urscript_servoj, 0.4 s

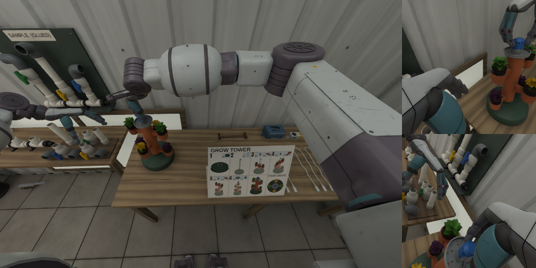R joints 102 10 -95 98 59 -63 59, 626 266 367, -1 0 -100, 79 62 0, 29, tips 23 34 153, 30 83 154, 5 83 154. L joints 37 70 -23 81 111 -71 -29, 613 539 283, -21 -37 -90, -87 50 0, 119, tips 22 14 152, 30 -130 154, 6 -130 154. Torso joints 549. Base. Camera 133 -3 785, 66 -2 -75, -4 -100 0
servoj([1.7837, 0.1775, -1.6535, 1.7146, 1.0360, -1.1016, 1.0271]) # right
rq_move(193) # right
set_thumb([0.023, 0.034, 0.153]) # right
set_index([0.030, 0.083, 0.154]) # right
set_middle([0.005, 0.083, 0.154]) # right
servoj([0.6510, 1.2151, -0.3967, 1.4094, 1.9387, -1.2429, -0.5026]) # left
rq_move(0) # left
set_thumb([0.022, 0.014, 0.152]) # left
set_index([0.030, -0.130, 0.154]) # left
set_middle([0.006, -0.130, 0.154]) # left
set_torso([0.549])
set_base([0.000, 0.000, 0.0000])

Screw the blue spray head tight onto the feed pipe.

servoj([1.7800, -0.0069, -1.6461, 1.6157, 0.9507, -1.6635, 1.8151]) # right
rq_move(224) # right
set_thumb([0.023, 0.055, 0.147]) # right
set_index([0.030, 0.071, 0.151]) # right
set_middle([0.006, 0.077, 0.152]) # right
servoj([0.6527, 1.2139, -0.3978, 1.4097, 1.9369, -1.2432, -0.5010]) # left
set_base([0.000, 0.000, -0.0002])
